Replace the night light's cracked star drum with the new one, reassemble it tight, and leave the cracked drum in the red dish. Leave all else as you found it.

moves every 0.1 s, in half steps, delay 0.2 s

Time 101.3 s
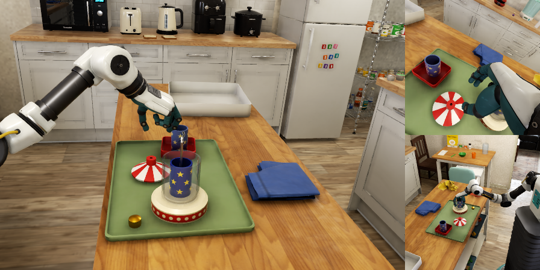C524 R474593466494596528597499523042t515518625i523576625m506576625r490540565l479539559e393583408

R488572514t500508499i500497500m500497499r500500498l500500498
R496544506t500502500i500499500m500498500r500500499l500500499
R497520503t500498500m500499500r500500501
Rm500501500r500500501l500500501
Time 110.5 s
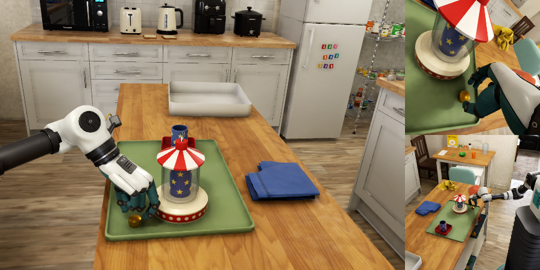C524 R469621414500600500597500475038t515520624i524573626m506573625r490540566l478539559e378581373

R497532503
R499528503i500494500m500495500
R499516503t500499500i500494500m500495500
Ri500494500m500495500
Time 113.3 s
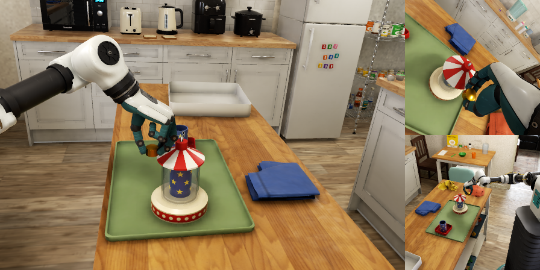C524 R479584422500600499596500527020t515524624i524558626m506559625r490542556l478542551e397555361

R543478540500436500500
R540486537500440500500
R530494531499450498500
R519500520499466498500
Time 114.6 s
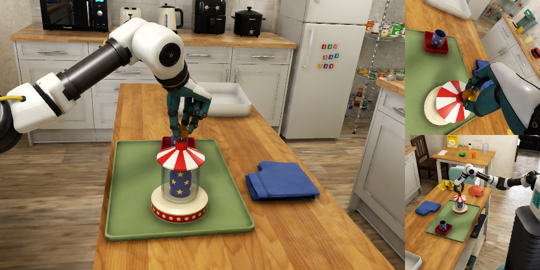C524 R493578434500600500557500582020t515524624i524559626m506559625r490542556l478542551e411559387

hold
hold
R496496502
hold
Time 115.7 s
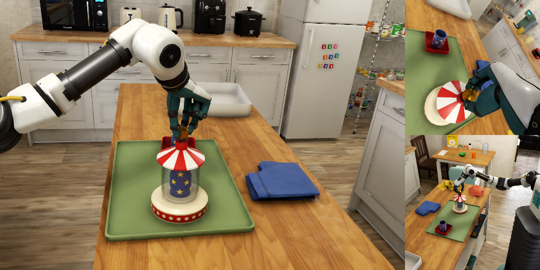C524 R493579434500600500556500583020t515524624i524559626m506559625r490542556l478542551e411559387

R496504502
R496504502
hold
hold
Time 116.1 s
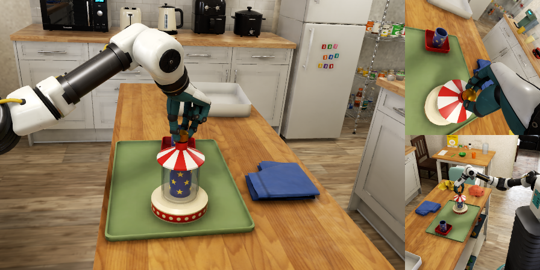C524 R493581434500600500556500583020t514524624i524558626m506558625r490542556l478542551e411560387

R497500499500540500500
R499500498500578500500
R499498498499600498500
R499500498500610500500
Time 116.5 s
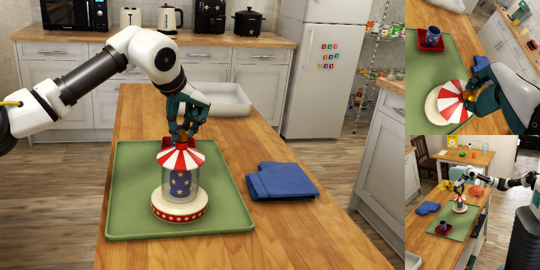C524 R493581434500600500570500571020t514524624i524558626m506559625r490542556l478542551e410561386

R498500496500616500500
R498500496500618500500
R497498497498618501500
R494498496498620501500
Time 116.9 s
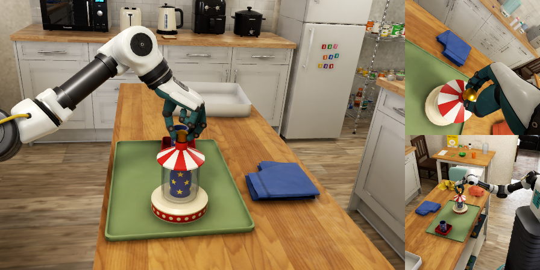C524 R493581433500600501600500501020t514524624i524558626m506559625r490542556l478542551e406571398

R494500496498622501500
R493500499498622501500
R492498501496602502500t501510498i499495499m500496498
R491496504496550500500t501502500i500499500m500499500
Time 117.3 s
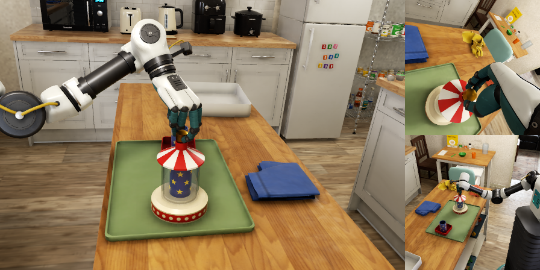C524 R493581432500600502566501424020t514524624i524558626m506559625r490542556l478542551e408569423

R492494508501490502500t500498500i500501500m500501500
R493496505509434507500t500496500i500503500m500503500
R496498502516398513500t500494500i500506499m500506499r500500501l500500501
R499498503516382517500t501498500i500509498m500508499r500500503l500498504
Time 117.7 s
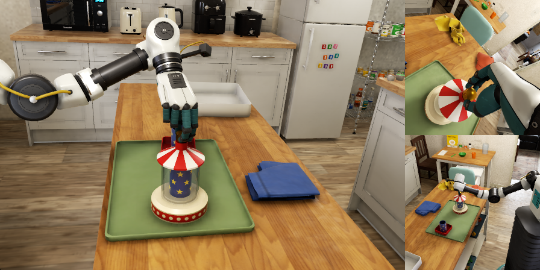C524 R493581433499600501548502412023t514523624i525561627m506562626r490542556l478542551e411563432

R502498504512378519500t501503500i499508498m500509499r500499504l500499503
R500496504505380511500i499505499m501505500r500498507l500499504
R497494503502380504500i499500500m501501500r500499504
R495494504500378500500i500498501m500498501r500500504l501498504
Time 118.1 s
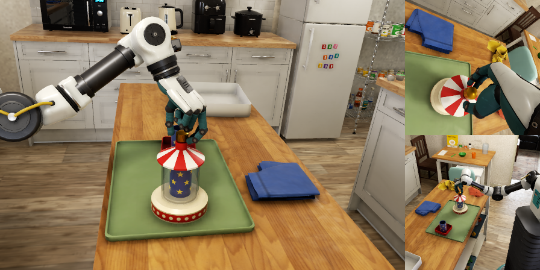C524 R492582433483599504596517477034t514521624i524571625m506570624r490542559l478541554e410568414

R496494502502382499500r500500502
R496496502502386499500t500501500l501499503
R496494502502388499500r500500502
R494494502502392499500r500500502l500500502
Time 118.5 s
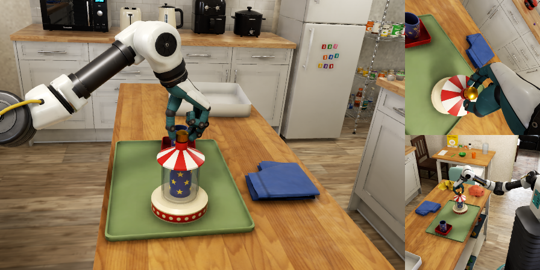C524 R492582433486598489579518558031t515524624i524569625m506569625r490541564l479539558e412563401

R494494502500396500500t500501500i500497500m500497500
R494496502500404500500t500504500i500494500m500495500
R494496502500418500500m500495500
R494496501502448499500t500499500i500494500m500495500
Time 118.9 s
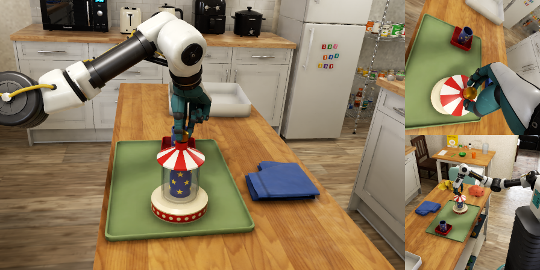C524 R492581433497598482516518597028t515525624i524568626m506568625r490541566l478539560e418555403

R494494501502478499500i499499500m500495500
Rm500497500
Rt500507499i499498499m500499499r500500499l501500499
Rt501512498i499494498m500496497r500500497l501500497
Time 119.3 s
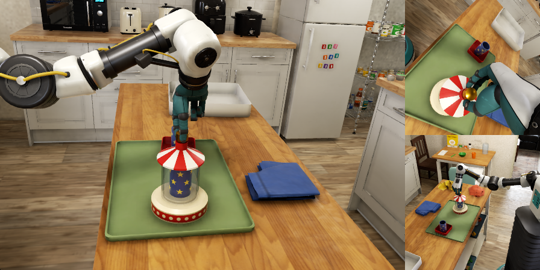C524 R492581434502599484485517597025t515523624i524563626m506563626r490541566l478539560e422548410

Rt500510499i500495499m500496498
Rt501510498i500494499m500495498r500500497
R497496497r500500497l501500497
hold
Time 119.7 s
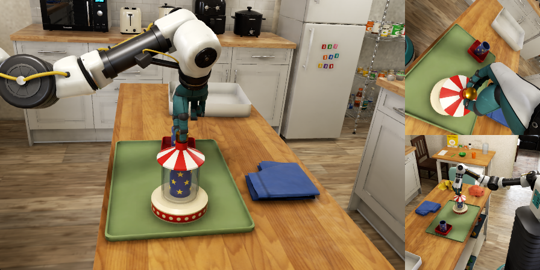C524 R492581434502599484485517598022t515526624i524563625m506563625r490541564l479539557e422548410

Rt500510498i499494498m500494498r500500497
R495496498497500499500r499500497l500500498
Rl500500498
R496496500500512500500t501512497i498493498m500493497r500501497
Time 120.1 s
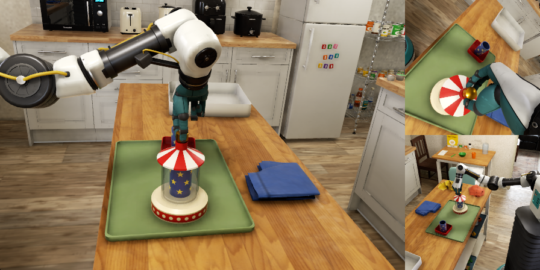C524 R492581434502599483485517598021t515527624i524562626m506563625r491540560l480539555e422548410

R497496499500548500500t501513497i498492498m500492497l500501498
R498496496500582500500r500501498
R498496496500598500500r499501498
R498496496500602500500l500501499
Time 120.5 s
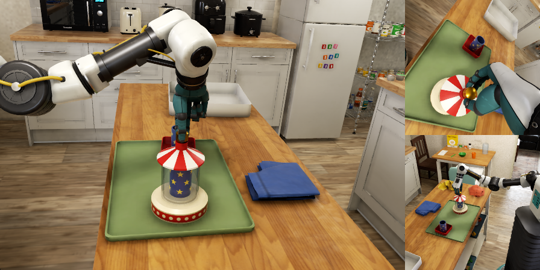C524 R492581434499598483507517598021t515527624i524562626m506563625r490541557l479539552e420551407

R498496496500606500500
R498496496499612498500
R498496496498616501500
R497496497498616501500
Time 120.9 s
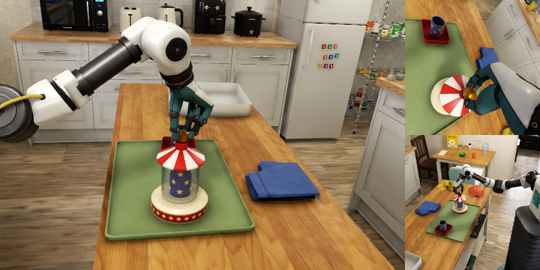C524 R493581433488599487564517575021t515527624i524563626m506564626r490542556l478541551e414560398

R496496495498614501500
R496496495500614500500
R494496496498614501500
R494496496498612501500t501512497m500493497r500501500l500501500
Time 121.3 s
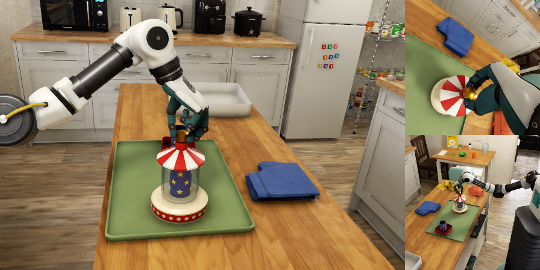C524 R493581433483598502598518493021t515527624i524563626m506563626r490542556l478541551e410566406

R493496499498576501500t501505499i499497499m500497499
R494496501497526499500t500499500i500501500m500501500r500499500l500499500
R496496502500462500500t500497500i500503500m500503500r500499500l500499500
R497496503500412500500t500496500i500505500m500504500
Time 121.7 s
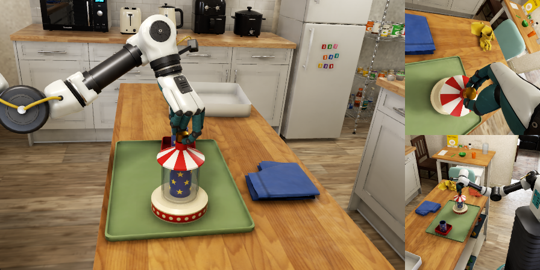C524 R493581433487598512574517435022t516527625i524563626m506564626r490543556l478542551e411565420

R497496503500384500500t500496500m500504500
R498496505500376500500t500499500
R498496505500378500500i500503500m500502500r500499502l501500501
R496496506502380499500l501499503
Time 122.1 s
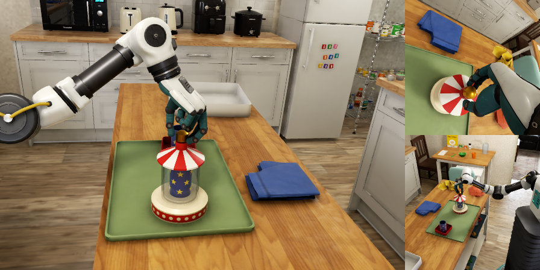C524 R492581433483598501598517491031t516523625i524568626m506568626r490541556l478540551e410567411

R496494506502382499500i500501500r500499506
R495494504502388499500t499501500l501499505
R494494502502394499500
R494494502502396499500r500500502l500500503
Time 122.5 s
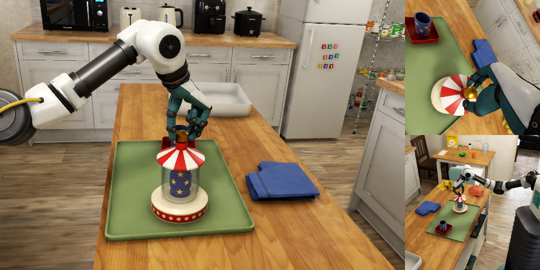C524 R492581433487598487571518568032t516523625i524570626m506569626r490540560l478539554e413562399

R494494501500398500500t500506500i500493500m500494500r500500504l500500504
R494496502500416500500
R494496502502438499500t500506500i500492500m500494500
R494496501500466500500t500502499i499497499m500498499
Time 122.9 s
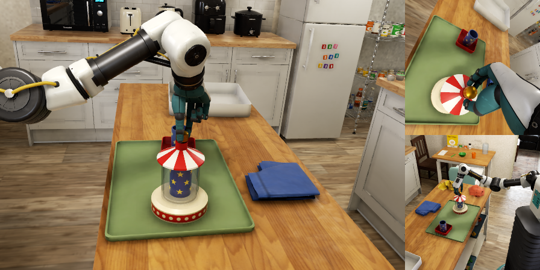C524 R492581433499598482507518598026t515526625i524567626m506567626r490540564l478539559e419553404

R495496498500492500500t500509497i499495498m500497498r500500499l501500499
R497496497500534500500t500514496i499494497m500495497r500500497l501500497
R499496498499574498500t501517496i499493498m500494498
R499494498499596498500t501513497r500500497l501500497
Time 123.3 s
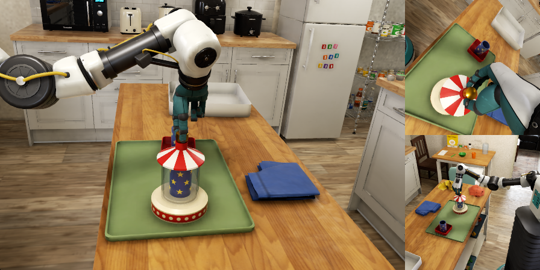C524 R492581433502599483489517598022t515527624i524564626m506565625r490540566l479539560e421548410

R499494498500602500500r500500497l501500497
R500496500500606500500i498491497m500492497
R500496500500610500500t502513496r500500497l500500498
R499496498500612500500r500501497l500500498
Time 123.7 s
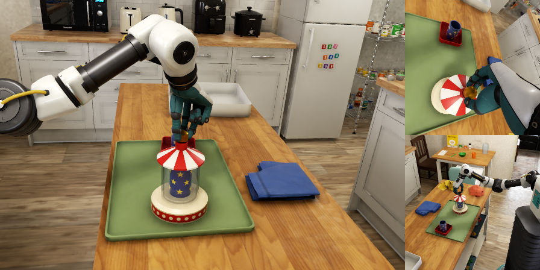C524 R492581433491598485553517583021t515529624i525565626m506565626r490540562l479539556e416558400

R498494496500614500500t502514496i498492498l500500498
R498494496500614500500
R498494496500614500500r500501498l500501498
R497494497498614501500
